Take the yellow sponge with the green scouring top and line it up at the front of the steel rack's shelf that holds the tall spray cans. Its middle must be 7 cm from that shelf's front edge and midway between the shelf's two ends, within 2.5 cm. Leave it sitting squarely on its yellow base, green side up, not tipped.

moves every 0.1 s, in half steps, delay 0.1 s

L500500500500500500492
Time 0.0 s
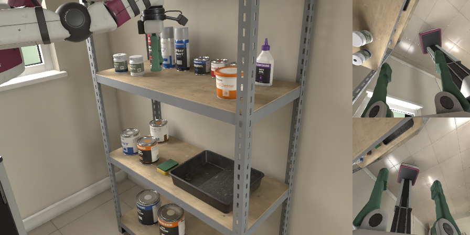C523 R485549465500600500499500400100e443512426 L430527530500600500499500400100e377468557

L498514502500498498500
L498536504502494494500
L498556508502490492500
L499572514502488490500
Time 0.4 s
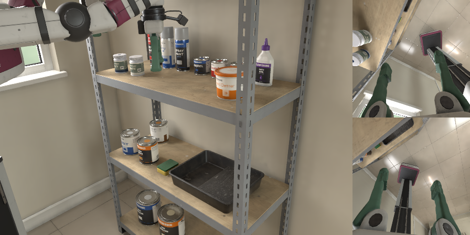C523 R485549465500600500499500400100e443512426 L429535531504600501504501400100e377475562

L501580516501488488500
L507584514503486488500
R500500500 L511586514504484490500e503540514
L509588512504484490500e503572520
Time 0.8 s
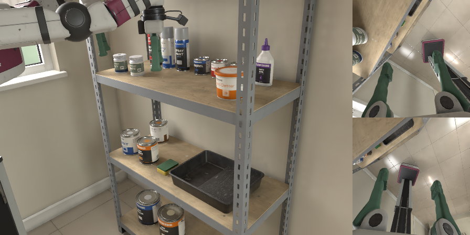C523 R485549466500600500499500400100e443512426 L431554534512599503515501401092e380494571

L512592507503484488500
L516598505503482486500
L518602507505480486500
L518600503505480488500
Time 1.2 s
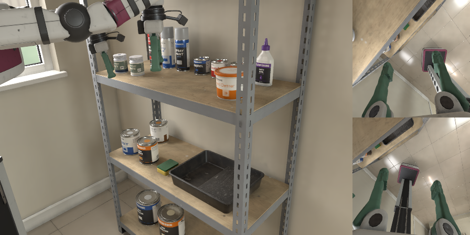C523 R485549465500600500499500400100e443512426 L434576536522597508528501404092e381526574

L516596497505482488500
L516588495505482488500
L516578497506482490500
L518566503504486492500
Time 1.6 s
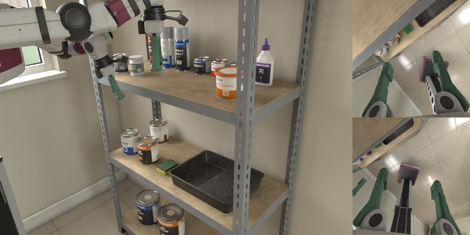C523 R485549465500600500499500400100e443512426 L438596535528595515542501409092e377553565

L522554509504488494500
L523542511502490496500
L520530509500492498500
L510516504
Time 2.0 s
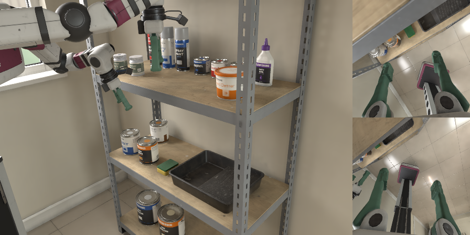C523 R485549465500600500499500400100e443512426 L443606538530594518549501413092e375562558

L502504500
hold
hold
L500500500
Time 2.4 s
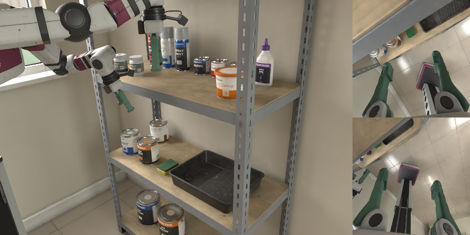C523 R485549465500600500499500400100e443512426 L443606538530594518549501413092e375563558

R500506500e500506500 L502506500e502508498
R500516500e500516500 L500516500e502518498
R500526500e500526500 L500524500e500528500
R500534500e500534500 L500532500e500536500
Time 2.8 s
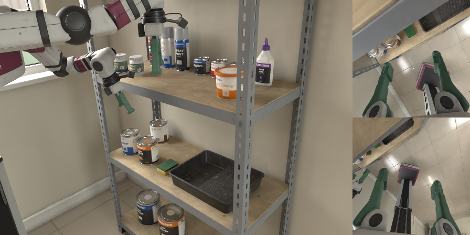C523 R485553465500600500499500400100e443516426 L443610538530594518549501413092e375566558

R500542500e500544500 L500542500e500544496
R500552500e500550500 L500552500e496550492
R500550500e500548500 L500548500e496548494
R500540500e500542500 L500540498e500542498
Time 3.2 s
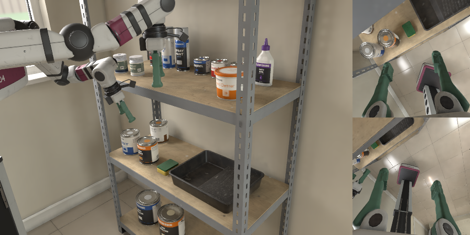C523 R485563465500600500499500400100e443526426 L444620538530594518549501413092e375576557

R500538498e500540500 L500538498e500540500
R500536498e500538500 L500536500e502540500
R500538500e500538500 L500538500e500540500
R500538500e500538500 L500538500e500540500
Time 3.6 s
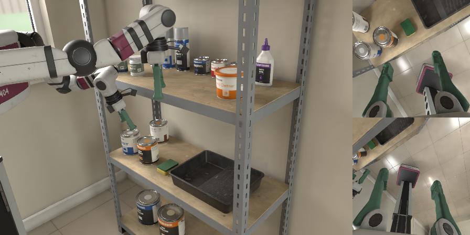C523 R485572465500600500499500400100e443535426 L444629538530594518549501413092e375585557

R500540500e500540500 L498540500e500540500
R500540500e500542500 L500540500e500542500
R500542500e500542500 L500542500e500544498
R500538500e500540500 L500538500e500540500
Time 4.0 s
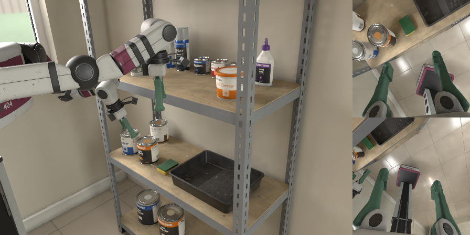C523 R485581465500600500499500400100e443544426 L444638538530594518549501413092e375594557

R500538500e500540500 L500538500e500540500
R500538500e500540500 L500538500e500542500
R500540498e500540500 L500540500e500542500
R500540498e500542500 L500540500e500542500
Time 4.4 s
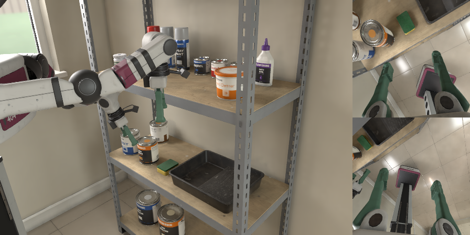C523 R485590465500600500499500400100e443553426 L444647538530594518549501413092e375603557

R498542500e500544500 L500542500e500544498
R498542500e500542500 L498540498e500542498
R500538500e500538500 L498538500e500540500
R500534500e500534500 L500536500e502538502
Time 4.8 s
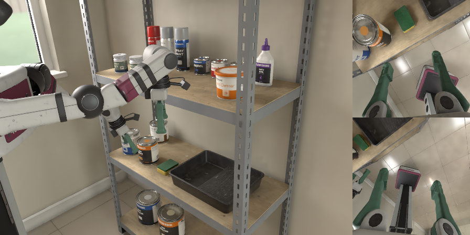C523 R485599465500600500499500400100e443562426 L443656538530594518549501413092e375612557

R500530500e500532500 L500530500e504536504
R500522500e500524500 L500520500e504526506
R500512498 L500510500e502514502
hold
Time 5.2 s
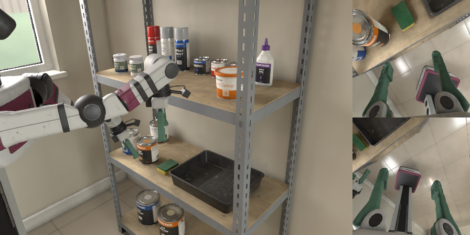C523 R485604465500600500499500400100e443567426 L444661538530594518549501413092e376617558

hold
hold
L500502500
hold
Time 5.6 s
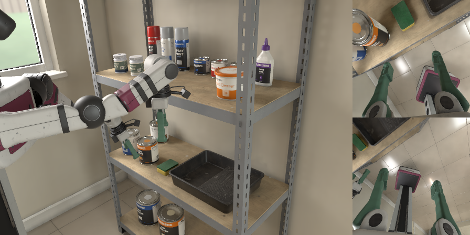C523 R485604465500600500499500400100e443567426 L444661538530594518549501413092e376617558

L508508506500498500500
L523520513500494500500
R500500500 L539534522500492500500
L553544532500490500500
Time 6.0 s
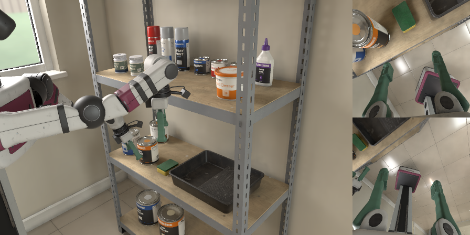C523 R485604465500600500499500400100e443567426 L448665541529594519553501415092e378620555

L562550537500486500500
L570554541498484498500
L570554539500486498500
L566550537500486498500
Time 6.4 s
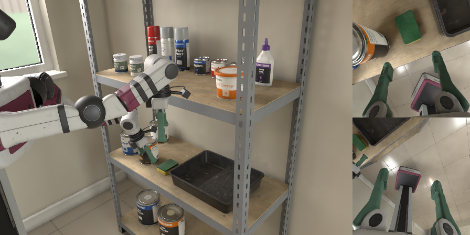C523 R485604465500600500499500400100e443567426 L463677549526594521561500421092e389624549

L558544533500486498500
L549538530502488498500
L541532524502492498500
L533524521500492500500
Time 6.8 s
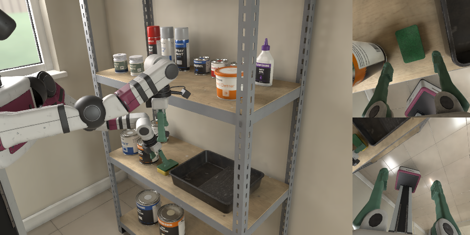C523 R485604465500600500499500400100e443567426 L474687556525594524568500427092e402623544

L523516513500494498500
hold
hold
hold
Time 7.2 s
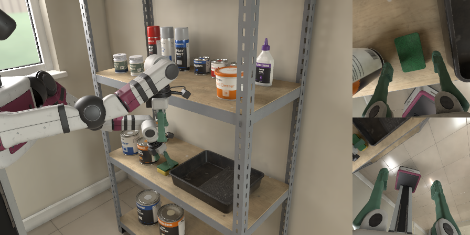C523 R485604465500600500499500400100e443567426 L477689557524594524570500429092e405622542

hold
R500500500 L510514510
L517528517
L515534515
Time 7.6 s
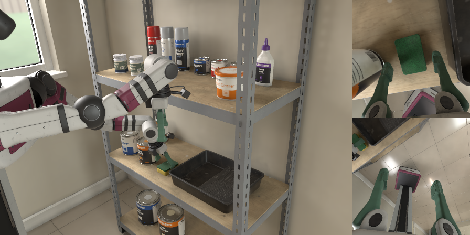C523 R485604465500600500499500400100e443567426 L479692559525594524570500429092e409621541

L513532511500500500478
L508526508
L506520504
L502512502
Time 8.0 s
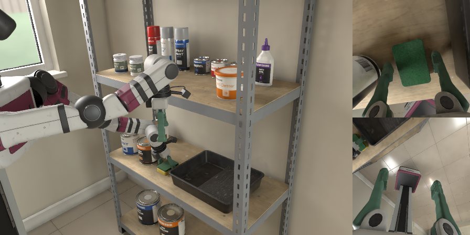C523 R485604465500600500499500400100e443567426 L481698561524594524570500429083e415618538

L500504500502500500500
L500500500
L500498500500500500482
hold
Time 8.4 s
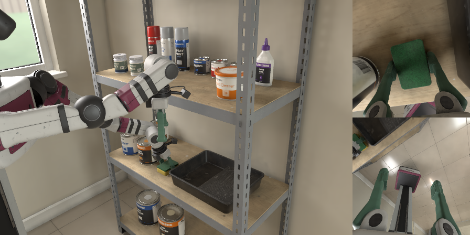C523 R485604465500600500499500400100e443567426 L481698561524594524570500429066e416617538

hold
hold
hold
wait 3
L496480494
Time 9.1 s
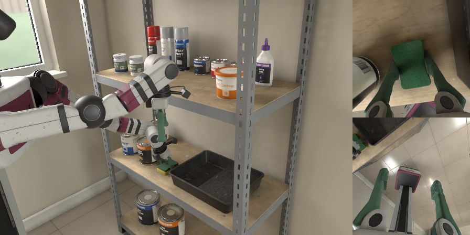C523 R485604465500600500499500400100e443567426 L481698562524594524570500429053e416618538

L491460486498500500500
L479452473496500498500
L464448456494500498500
L451446444494502498500
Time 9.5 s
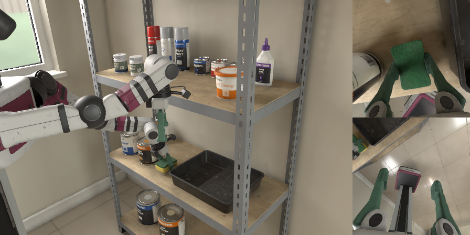C523 R485604465500600500499500400100e443567426 L478690557525594523570498429053e404623542

L445444440494502500500
L441444439494502500500
L439442437494502498500
L441442439494502498500
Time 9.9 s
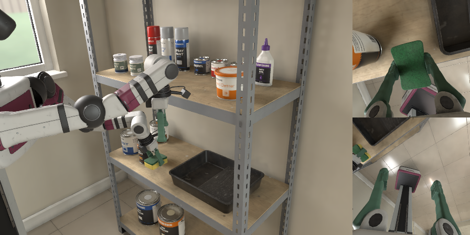C523 R485604465500600500499500400100e443567426 L466677544527594518569494428053e390625546

L443444440494502500500
L448446446494502500500
L456448452496502500500
L464452460496502500500
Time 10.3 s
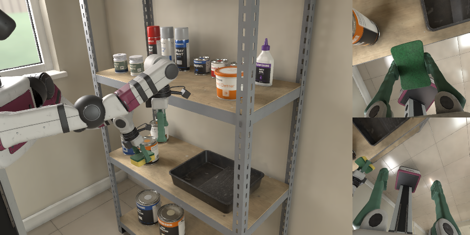C523 R485604465500600500499500400100e443567426 L454665531529595515568490427053e384625549

L469458469
L477464477498500498500
L485468485498502498500
L492482492
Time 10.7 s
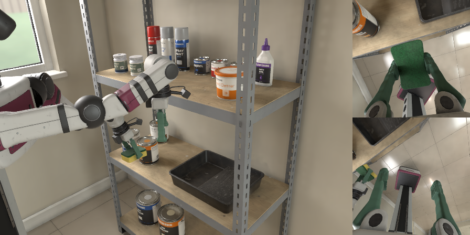C523 R485604465500600500499500400100e443567426 L448656525531594513567488426053e384623551

hold
hold
hold
R500494500 L500494498
R500486500e500488500 L500486500e502488500
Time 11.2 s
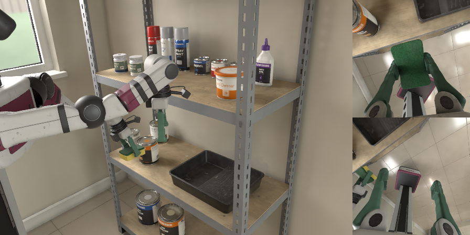C523 R485604465500600500499500400100e443567426 L447654525530594512566488426053e385623551

R500476500e500478500 L500476500e500476498
R498468500e500470500 L500468500e498468498
R498462498e500462500 L500462500e500462500
R500454498e500454500 L500454500e504456504
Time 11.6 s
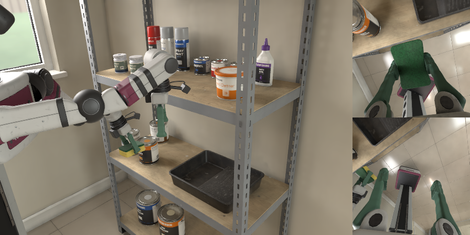C523 R485598465500600500499500400100e443560426 L447648525530594512566488426053e385616551

R500450500e500450500 L500448500e506454506
R500454500e500454500 L500454500e504458502
R500460500e500460500 L500462500e500462498
R500462500e500462500 L500462498e498462498
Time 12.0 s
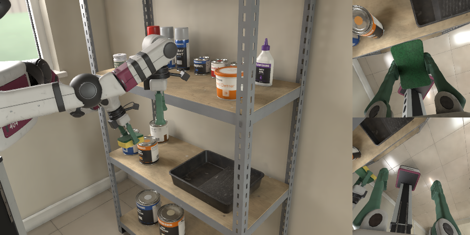C523 R485588465500600500499500400100e443550426 L447638525530594512566488426053e386606552

R500460500e500460500 L498460498e498460498
R500458500e500458500 L498458500e500458500
R500456500e500458500 L500458500e502458502
R500460500e500460500 L500460500e502460500
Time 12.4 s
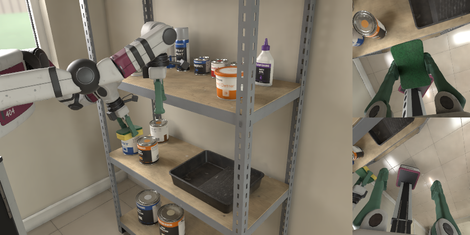C523 R485578465500600500499500400100e443540426 L447628525530594512566488426053e386597552

R500464500e500464500 L500462500e498462498
R500462500e500462500 L500460500e498460498
R500456500e500458500 L500458500e500458500
R500456500e500458500 L500458500e502458500
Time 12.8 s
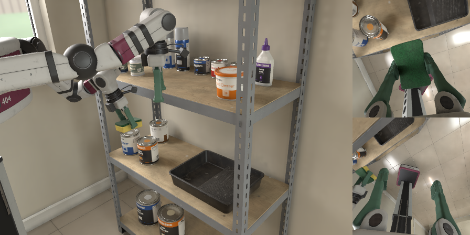C523 R485569465500600500499500400100e443531426 L447619525530594512566488426053e386588552

R500460498e500462500 L500460500e500460500
R500462498e500462500 L500460500e500462500
R500460500e500462500 L500460500e500462500
R500460500e500462500 L500460498e500462500
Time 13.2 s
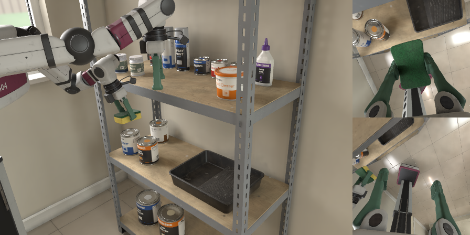C523 R485560465500600500499500400100e443523426 L447610525530594512566488426053e386579552

R498462500e500464500 L498462498e498462498
R498460500e500460500 L498460500e498460500
R500460500e500460500 L500460500e500460500
R500460500e500460500 L500460500e500460500
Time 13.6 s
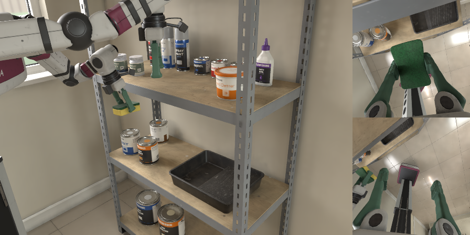C523 R485551465500600500499500400100e443514426 L447601525530594512566488426053e386570552

R500460500e500460500 L500462500e500460498
R500464500e500464500 L500466500e496464496
R500474500e500474500 L500474500e494468494
R500484500e500484500 L500482500e496478496
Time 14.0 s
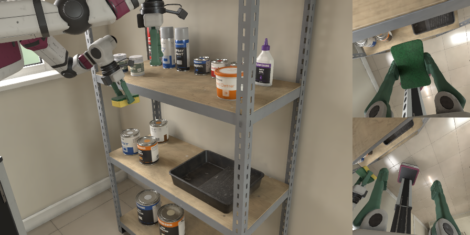C523 R485543465500600500499500400100e443506426 L447594525530595512566488426053e385562551

R500492500 L500490500
hold
hold
hold
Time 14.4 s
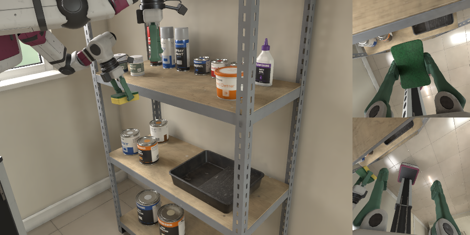C523 R485542465500600500499500400100e443505426 L447592525530594512566488426053e385561551

hold
L498476496500500498500
L498452496
L512436503500502496500
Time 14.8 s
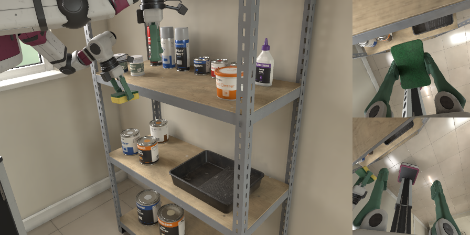C523 R485542465500600500499500400100e443505426 L447588524531594512566487426053e388558553

L533432515
L559444531502498500500
L580462542504498502500
L584480544506496502500
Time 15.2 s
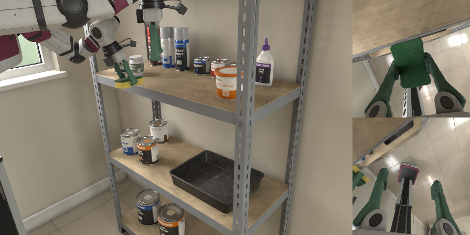C523 R485542465500600500499500400100e443505426 L456575529532594513566487426053e399548557

L582494542510496504500
L576502537510496504500
L567504531510496504500
L557510525508496504500
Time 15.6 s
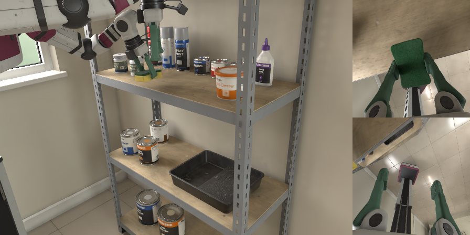C523 R485542465500600500499500400100e443505426 L474574538528594519569494427053e411547551

L545518518506496504500
L529528513506498504500
L514532507
L506528504
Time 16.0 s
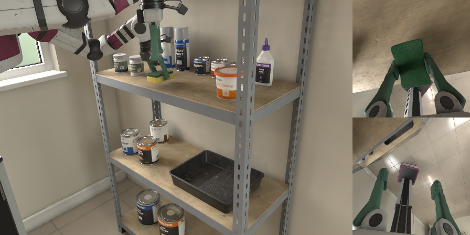C523 R485542465500600500499500400100e443505426 L483579542524594524570500429053e416548546

L500520502
L500510500
hold
R500500498
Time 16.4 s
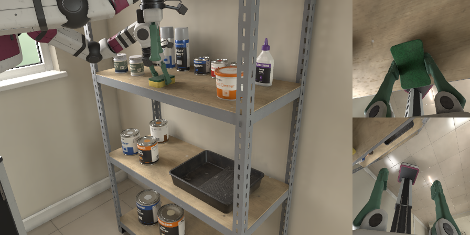C523 R485542465500600500499500400100e443505426 L483582542525594524570500429053e415549546

hold
hold
L498502500500500500526
hold
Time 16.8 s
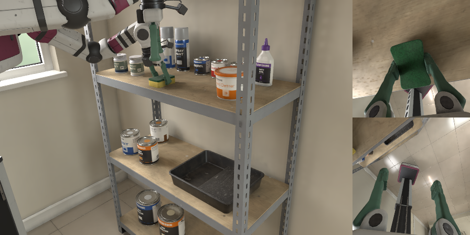C523 R485542465500600500499500400100e443505426 L483582542525594524570500429053e415550546

L500500500
hold
hold
hold
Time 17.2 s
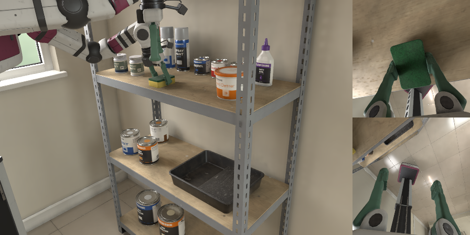C523 R485542465500600500499500400100e443505426 L483582542525594524570500429068e415550546

hold
hold
L498498496500500500520
L489486488498500498500
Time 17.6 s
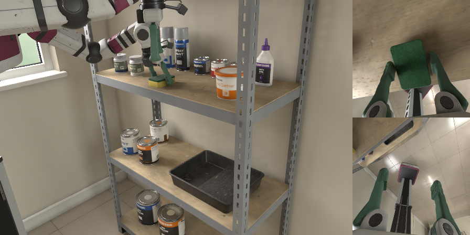C523 R485542465500600500499500400100e443505426 L483582542525594524570500429079e415550546

L477472477496500494500
L467462467492500490500
L460458460487500489500
L456458452485500489500
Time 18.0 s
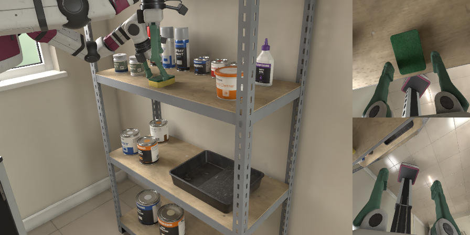C523 R485542465500600500499500400100e443505426 L476575535531593518570491429096e411549550

L454462450485500489500
L456470454485500489500
L462476460488500491500
L468482465490500492500
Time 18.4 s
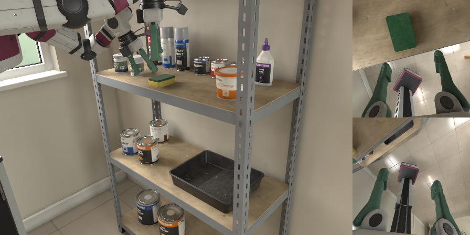C523 R485542465500600500499500400100e443505426 L467568525540591510568477431099e406547554

L475488471492500494500
L485494485
L494498494498500500500
hold
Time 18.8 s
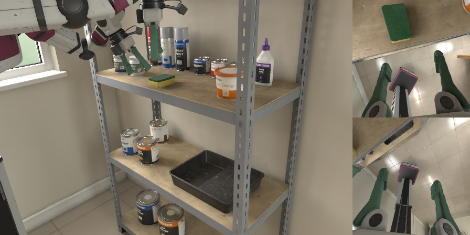C523 R485542465500600500499500400100e443505426 L463566521543590506568473431099e405547555

hold
hold
hold
L500500500
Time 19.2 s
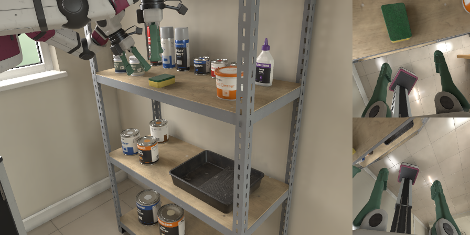C523 R485542465500600500499500400100e443505426 L463566521543590506568473432099e405547555

hold
hold
hold
hold
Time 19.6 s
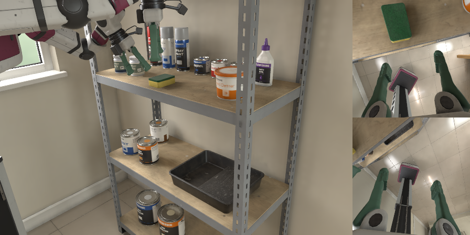C523 R485542465500600500499500400100e443505426 L463566521543590506568473432099e405547555

hold
hold
hold
hold
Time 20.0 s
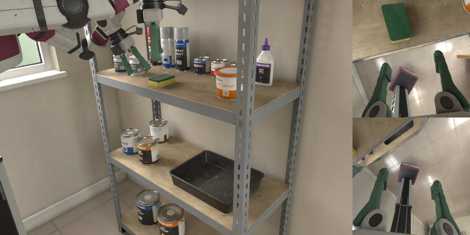C523 R485542465500600500499500400100e443505426 L463566521543590506568473432099e405547555

done
